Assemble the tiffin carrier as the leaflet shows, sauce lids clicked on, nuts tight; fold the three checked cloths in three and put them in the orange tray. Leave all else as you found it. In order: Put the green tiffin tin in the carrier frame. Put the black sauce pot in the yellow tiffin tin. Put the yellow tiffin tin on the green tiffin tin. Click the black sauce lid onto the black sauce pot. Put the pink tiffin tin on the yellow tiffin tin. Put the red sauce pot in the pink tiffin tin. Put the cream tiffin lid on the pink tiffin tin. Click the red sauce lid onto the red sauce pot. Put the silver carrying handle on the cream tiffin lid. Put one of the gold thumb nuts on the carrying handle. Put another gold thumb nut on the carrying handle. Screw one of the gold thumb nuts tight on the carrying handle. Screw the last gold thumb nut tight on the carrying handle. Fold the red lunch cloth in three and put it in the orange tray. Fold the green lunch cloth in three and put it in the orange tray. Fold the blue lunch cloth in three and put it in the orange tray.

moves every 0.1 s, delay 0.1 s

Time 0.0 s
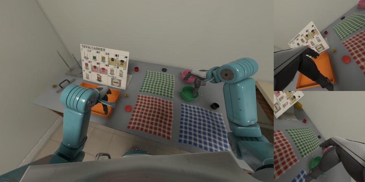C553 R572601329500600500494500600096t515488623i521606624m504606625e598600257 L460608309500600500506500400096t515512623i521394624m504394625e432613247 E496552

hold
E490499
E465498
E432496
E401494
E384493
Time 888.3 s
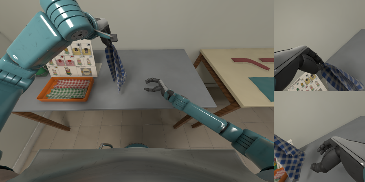C556 R515616339406526522523500597046t515516624i521578625m504578625e603595252 L467554349501593537499537407000t517453622i522442627m505451623e403552294 E500555

hold
hold
hold
hold
hold
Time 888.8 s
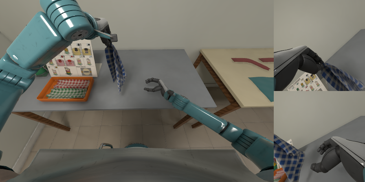C556 R515616339406526522523500597046t515516624i521578625m504578625e603595252 L467554349501593537499537407000t517453622i522442627m505451623e403552294 E500555

hold
hold
hold
hold
hold
hold
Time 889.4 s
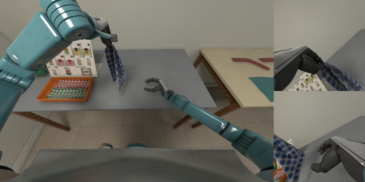C556 R515616339406526522523500597046t515516624i521578625m504578625e603595252 L467554349501593537499537407000t517453622i522442627m505451623e403552294 E500555

hold
hold
hold
R499498500500502500500t500506500i500495500m500496500 L502500500
R499497500500504500500 L504500501500499500500
R499496499501506501500i500495500m500495500 L507500501500498500500
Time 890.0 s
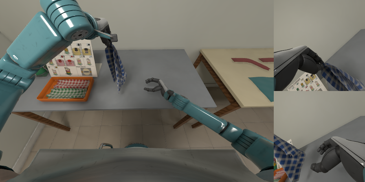C556 R515616339406526523524500597042t515519624i521575625m504576625e602596251 L468555349500593537499537407000t517453622i522442627m505451623e404552294 E500555

R500494499501508501500t500503500i500498500m500499500 L510500501500498500500
R499493499500510501500t501510498i500494499m500497499e488512487 L512500501500498500500
R499492499500511500500t500501500i500498500m500499500 L513499502501498500500
R499491499501512500500t501507499i500495499m500497500 L513500502501497500500
R498491499501512501500t500495501i500502501m500500501 L513500502500497500500
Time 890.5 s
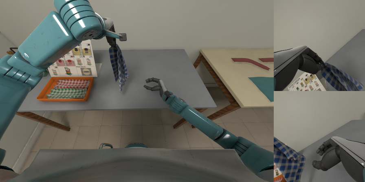C556 R515613340410525537538500592028t515527624i521569625m504572624e597601246 L473554350499593537502537407000t517453622i522442627m505451623e409551297 E500555

R498492499501512501500i500502500 L513500502500497500500
R498492499500512501500 L513500502500498500500
R499492499500512501500 L513500502500498500500
R498492499501512501500 L513500502500497500500e514494505
R498492499501512500500 L513500502500497500500
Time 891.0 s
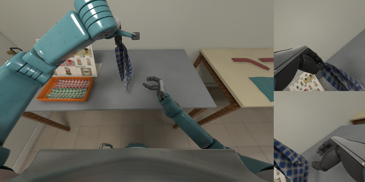C556 R515608340420523556557500582033t515523624i521571625m504572625e584609238 L480555351497593537506537407000t517453622i522442627m505451623e417551300 E500555

R498491499501512500500 L514500502501498500500
R499491500500512501500e474507493 L514500502501498500500
R498492500500512501500e479505498 L513500503500497500500
R498492499501511501500e484503502 L513500502500497500500
R498491499501511501500e486501505 L513500502500498500500
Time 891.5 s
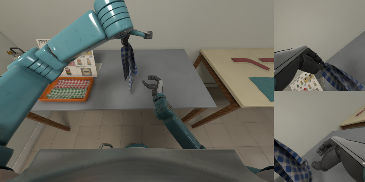C556 R515604340434522572574500568034t515522624i521571625m504572625e570612233 L487555352495593537511538408000t517453622i522442627m505452623e425549303 E500555

R497492500501511501500e486501506 L512500502500498500500
R498494500500509500500e486500505 L510500502500498500500e509492502
R499496500500507500500e491500505 L508500501e505489502
R499496500500505500500e496500505 L506499501500499499500e503491501
R499498500e498500504 Le502496501
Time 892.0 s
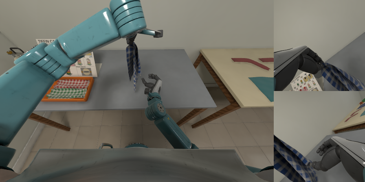C556 R514600340448521583585500553034t515522624i521571625m504572625e563613236 L493555353494593537514538408000t517453622i522442627m505452623e431545304 E500555

hold
hold
hold
hold
hold
